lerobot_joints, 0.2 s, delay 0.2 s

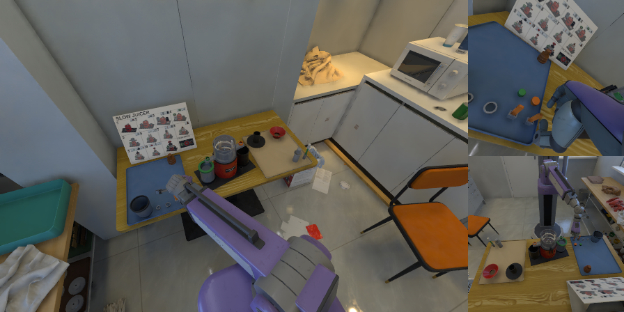R joints -25 71 43 -27 -47 52, 597 207 816, -6 1 -100, 98 -20 -6, 10, tips 17 27 104, 18 68 105, 6 36 86, -9 32 78, -19 33 70. Torso joints 694. Base. Head -20 49. Camera 29 145 1672, 62 -23 -75, -35 -94 0
{"j1.pos": -25.3, "j2.pos": 70.9, "j3.pos": 43.5, "j4.pos": -27.1, "j5.pos": -46.5, "j6.pos": 51.7, "grip.pos": 11, "thumb_x.pos": 17.2, "thumb_y.pos": 26.8, "thumb_z.pos": 104.1, "index_x.pos": 17.6, "index_y.pos": 68.2, "index_z.pos": 105.2, "middle_x.pos": 5.8, "middle_y.pos": 36.0, "middle_z.pos": 86.4, "ring_x.pos": -8.5, "ring_y.pos": 31.8, "ring_z.pos": 78.4, "little_x.pos": -18.5, "little_y.pos": 32.6, "little_z.pos": 70.4, "t1.pos": 694.5, "forward.pos": 0.0, "left.pos": 0.0, "turn_left.pos": 0.0, "pan.pos": -20.2, "tilt.pos": 48.8}

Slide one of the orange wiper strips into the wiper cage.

{"j1.pos": -25.2, "j2.pos": 69.1, "j3.pos": 49.7, "j4.pos": -27.9, "j5.pos": -44.9, "j6.pos": 52.9, "grip.pos": 12, "thumb_x.pos": 17.2, "thumb_y.pos": 26.9, "thumb_z.pos": 104.5, "index_x.pos": 17.4, "index_y.pos": 68.4, "index_z.pos": 105.3, "middle_x.pos": 5.7, "middle_y.pos": 36.1, "middle_z.pos": 86.5, "ring_x.pos": -8.6, "ring_y.pos": 31.8, "ring_z.pos": 78.2, "little_x.pos": -17.5, "little_y.pos": 31.9, "little_z.pos": 70.7, "t1.pos": 694.5, "forward.pos": 0.0, "left.pos": -0.1, "turn_left.pos": 0.0, "pan.pos": -20.2, "tilt.pos": 48.8}
